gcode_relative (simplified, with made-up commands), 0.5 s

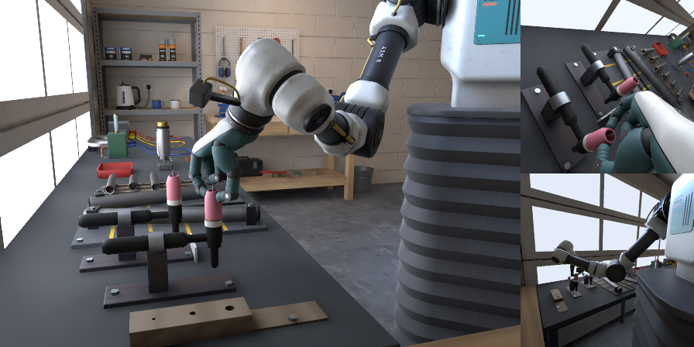R 466 -414 143, 0 0 -100, -39 -92 0, 12, tips 18 28 107, 18 64 108, 6 45 63, -10 43 56, -22 42 51. Base. Camera 1029 -102 320, -90 -38 -20, -39 92 0

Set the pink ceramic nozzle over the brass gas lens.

G91 G1 X0.9 Y-4.3 Z-0.6 A-0.2 B-0.1 C36.1 S20.5
M100 (thumb) -1.0 -15.2 5.3
M100 (index) -1.1 16.2 4.5
M100 (middle) 0.0 -1.0 2.9
M100 (ring) 0.1 -2.2 2.2
M100 (little) -0.4 -1.1 1.9
